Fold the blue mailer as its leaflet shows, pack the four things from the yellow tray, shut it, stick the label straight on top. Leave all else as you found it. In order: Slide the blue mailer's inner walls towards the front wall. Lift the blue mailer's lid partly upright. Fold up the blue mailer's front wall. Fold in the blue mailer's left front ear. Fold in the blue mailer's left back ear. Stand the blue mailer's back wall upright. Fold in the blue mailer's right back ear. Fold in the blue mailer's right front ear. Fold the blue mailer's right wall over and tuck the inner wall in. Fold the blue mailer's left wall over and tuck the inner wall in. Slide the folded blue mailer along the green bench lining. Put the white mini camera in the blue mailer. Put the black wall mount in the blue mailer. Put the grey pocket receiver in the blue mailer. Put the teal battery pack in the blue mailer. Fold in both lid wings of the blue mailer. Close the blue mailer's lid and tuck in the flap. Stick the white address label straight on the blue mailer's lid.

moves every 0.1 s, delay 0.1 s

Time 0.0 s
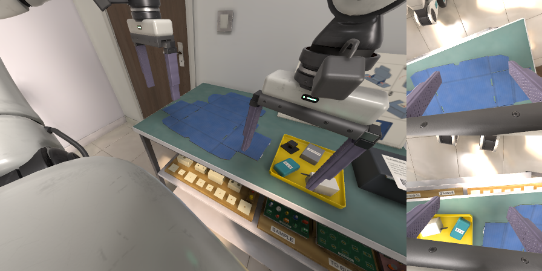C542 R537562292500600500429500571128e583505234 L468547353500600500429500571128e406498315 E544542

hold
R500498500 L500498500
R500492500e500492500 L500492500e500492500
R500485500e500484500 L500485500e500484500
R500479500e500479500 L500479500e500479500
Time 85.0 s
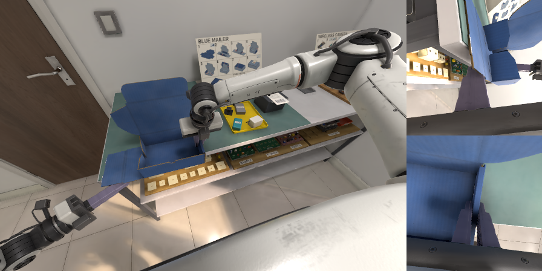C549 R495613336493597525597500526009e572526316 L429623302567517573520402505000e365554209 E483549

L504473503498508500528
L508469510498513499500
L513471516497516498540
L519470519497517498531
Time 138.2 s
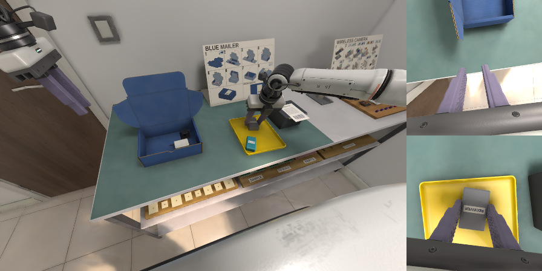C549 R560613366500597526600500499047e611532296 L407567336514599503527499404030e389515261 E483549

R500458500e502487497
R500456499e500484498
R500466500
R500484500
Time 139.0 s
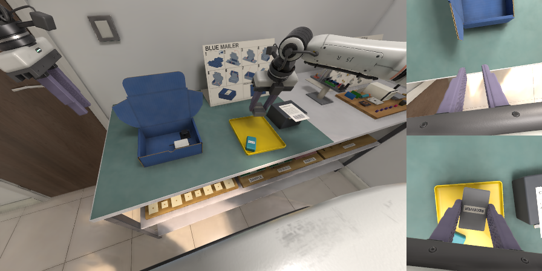C549 R560593366500597526600500499047e612527295 L407567336514599503527499404030e389515262 E483549

R458500482500497500500
R450500478500496500500
R450500478499496500500
R451500478500496500500e475492517
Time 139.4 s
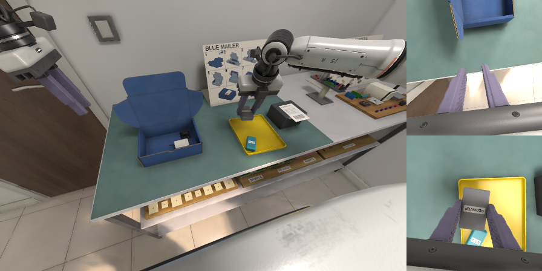C549 R539593358500597526600499504047e604525301 L407567336514599503527499404030e389515262 E483549

R451500478500496501500e473491516
R451499478500496501500e470492516
R450500479499496500500
R450500481500496500500
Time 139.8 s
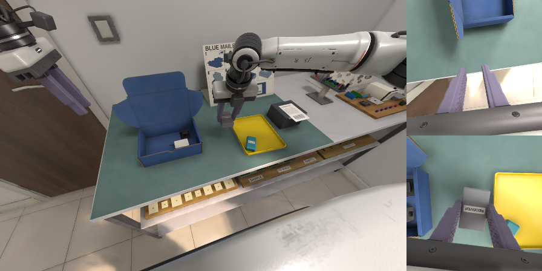C549 R517593349498597526600499510047e590521309 L407567336514599503527499404030e389515262 E483549

R450500483500496501500
R449500484500496501500
R449500484500496501500e456495509
R449500484500496500500
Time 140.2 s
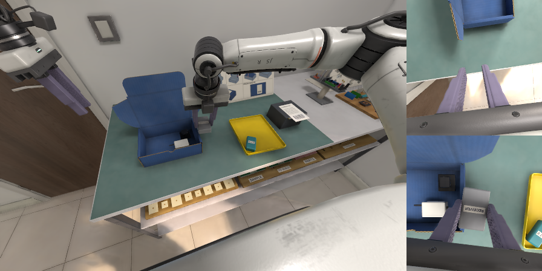C549 R495593342496597526599500516047e571520315 L407567336514599503527499404030e389515261 E483549

R449499485500496500500
R448500485500496501500
R449500484500495501500
R449499484500495501500
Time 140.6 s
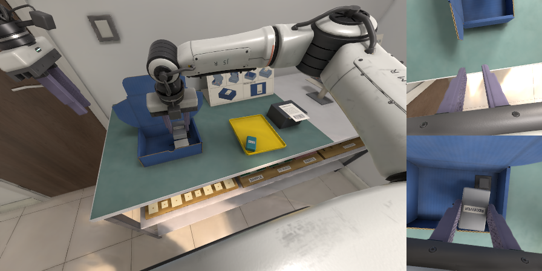C549 R472593336495597525598499522047e550520316 L407567336514599503527499404030e389515262 E483549

R451502485500496501500
R460516488501497501500
R472531492501498501500
R486544497
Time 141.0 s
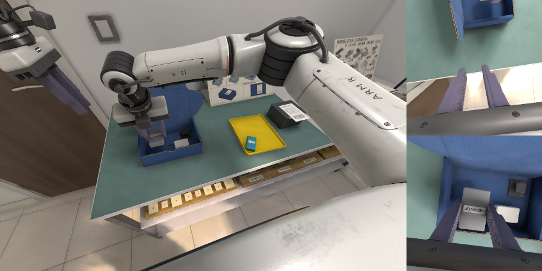C549 R454599331494597525596499526047e533524314 L407567337514599503527499404030e389515262 E483549

R496547499
R501534500
R501517500
R500507500
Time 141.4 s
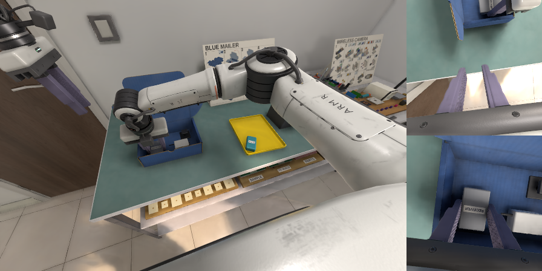C549 R453614330493597525596500527047e531532314 L407567336514599503527499404030e389515262 E483549

R500505500500500500510
R500503500500500500508
hold
hold
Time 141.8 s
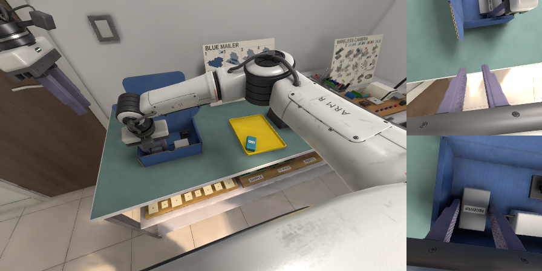C549 R453616330493597525596500526057e531533314 L407567336514599503527499404030e389515262 E483549

R500496500
R500476500
R502456501e506474500
R512452503500501500500e513469501
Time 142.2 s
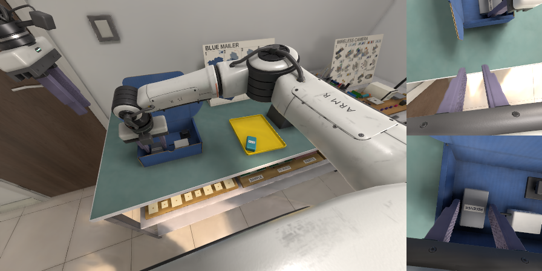C549 R453609330493597525596500527055e531531314 L407567336514599503527499404030e389515261 E483549

R525459507501504500505e524476504
R538474512501507500500e534484506
R547488515501508499500
R551496516501509499500
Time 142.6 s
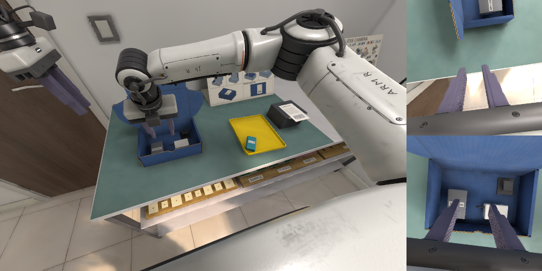C549 R469593335495596527598500518060e547519316 L407567336514599503527499404030e389515262 E483549

R552499516502509500500
R552500516502509500500
R551499516502509499500
R551499515501509499500
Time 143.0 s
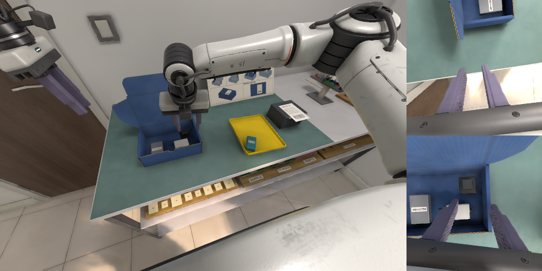C549 R492593341499595531600500504060e567518316 L407567336514599503527499404030e389515262 E483549

R552499515501509499500
R553500512502509499500e543498489
R553501508502509499500
R552503501502509500500
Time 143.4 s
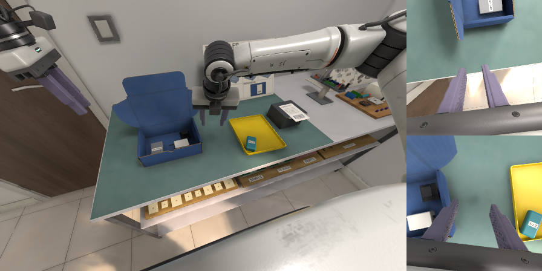C549 R515593346504594533600500491060e586519310 L407567336514599503527499404030e389515262 E483549

R553505496502509500500
R553506492502509499500
R552506490501509499500
R552506489501509499500e539508471
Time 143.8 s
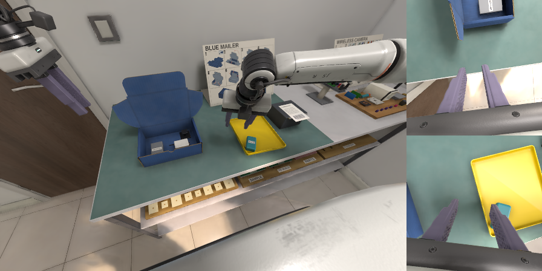C549 R535595343507593535598500479060e601522303 L407567336514599503527499404030e389515262 E483549

R549506489501509499500
R530503493
R510501498500502499500
hold
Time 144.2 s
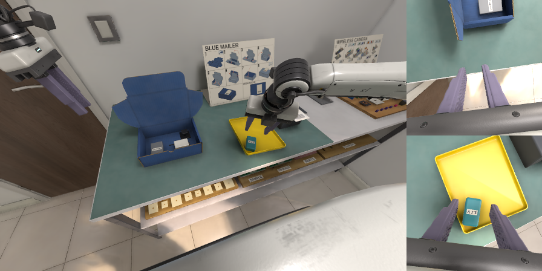C549 R552597339511593536595500469060e615526291 L407567336514599503527499404030e389515262 E483549

hold
R499516501500500500500
R499532501
R499539501
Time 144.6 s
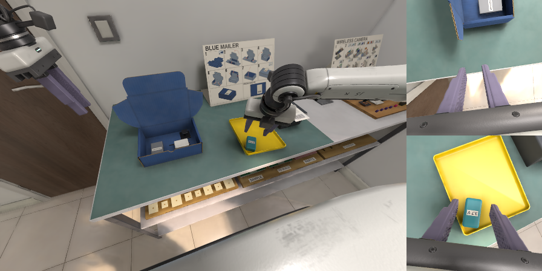C549 R552604339512593535595500469060e614528292 L407567336514599503527499404030e389515262 E483549

R499536501
R500525500
R500513500e498501502
R500505499
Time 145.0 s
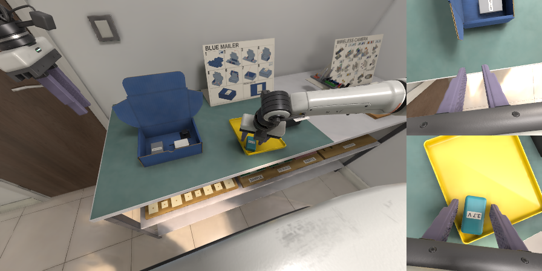C549 R551615339512593535595500469060e612531294 L407567336514599503527499404030e389515262 E483549

hold
hold
R500500500500500500474
hold
hold
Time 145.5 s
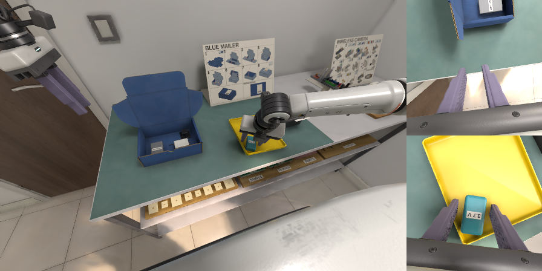C549 R552615339512593536595500469050e613531294 L407567336514599503527499404030e389515262 E483549

hold
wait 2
R500499500
R500494500
R500486500
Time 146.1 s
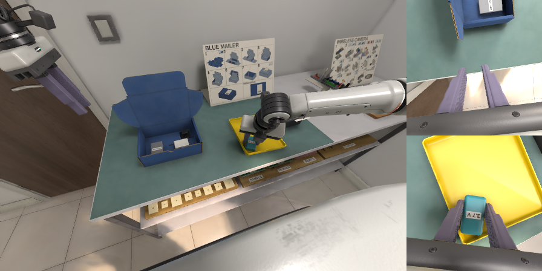C549 R551614339512593536595500469040e613531294 L407567336514599503527499404030e389515261 E483549

R500473500
R500461500
R500456500
R500459500
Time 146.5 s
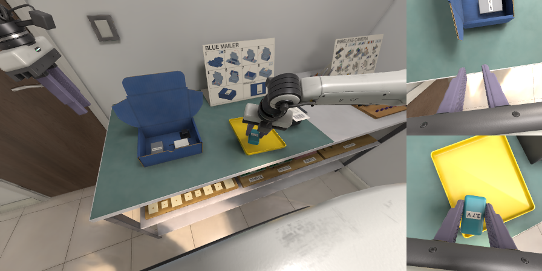C549 R552599339511593536595500469040e615527292 L407567336514599503527499404030e389515262 E483549

R500475500e500489498
R500492500
hold
hold
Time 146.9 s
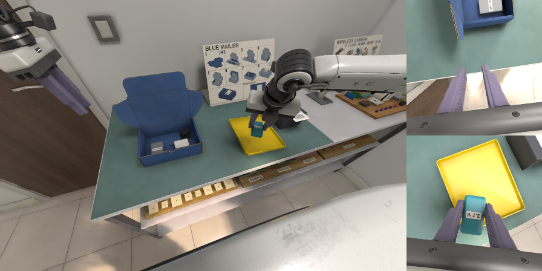C549 R552593339512593536595500469040e615524291 L407567336514599503527499404030e389515262 E483549

R478499505500496500490
R455499510500492500500
R447500512500490500500
R447500512500489501500
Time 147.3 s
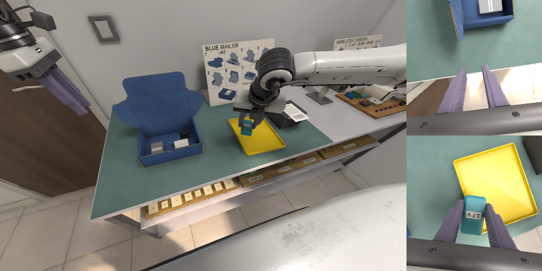C549 R536593343509593536598499478040e603521301 L407568336514599503527499404030e389515261 E483549

R449499511500489501500e459493523
R448499511501489501500e458493520
R447499508501490501500e459495517
R447499504501490501500e459497514
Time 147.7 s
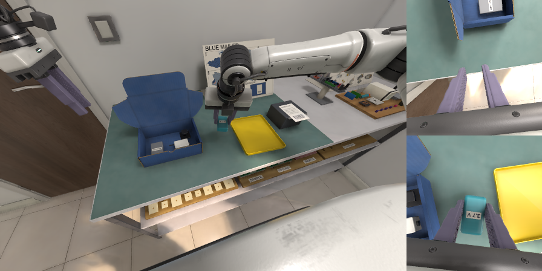C549 R513593348502593537600500494040e585519311 L407568336514599503527499404030e389515261 E483549

R448499501500489500500
R448499499500489500500
R447499499500490501500
R447500499501490501500
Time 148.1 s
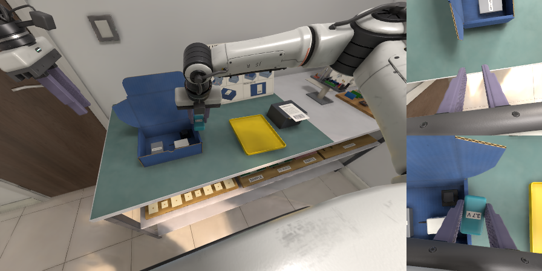C549 R490592349497593537599499510040e566519316 L407567336514599503527499404030e389515262 E483549

R447500499501489501500
R449502499500490501500
R460515500500492501500
R473531500501494500500e476516500
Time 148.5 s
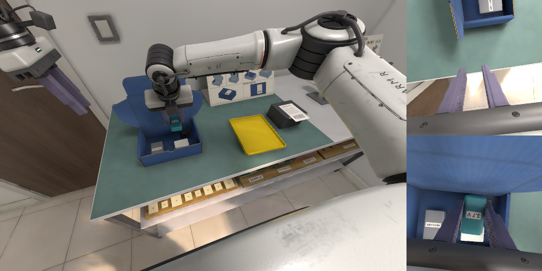C549 R469595349491593536597500524040e549522317 L407567337514599503527499404030e389515262 E483549

R487543500e486520501
R496547500500499501500e493521501
R500535500e498517501
R502516500
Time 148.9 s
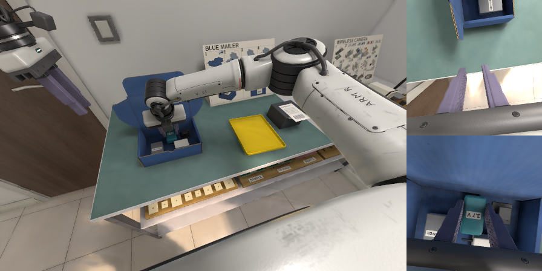C549 R465613349490593536596500527040e544530317 L407567336514599502527499404030e389515261 E483549

R501506500
R501505500500500500510
R500503500500500500508
hold
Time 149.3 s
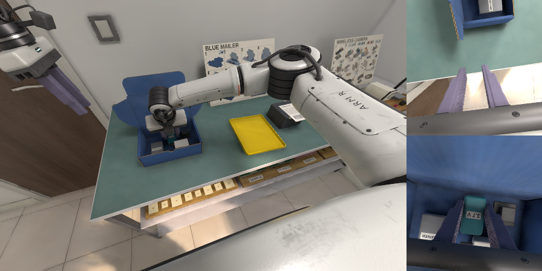C549 R465616349489593536596500527045e544532317 L407567336514599503527499404030e389515261 E483549

hold
R501496500
R501477500
R501457500
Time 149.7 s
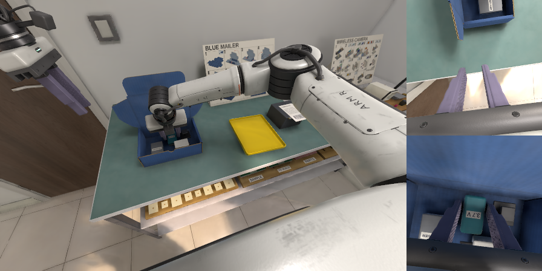C549 R465611349489593536596500527048e545530317 L407567336514599503527499404030e389515261 E483549

R507453501501498500500
R514461502501495501492
R517474503502490503500
R516485502504485504500
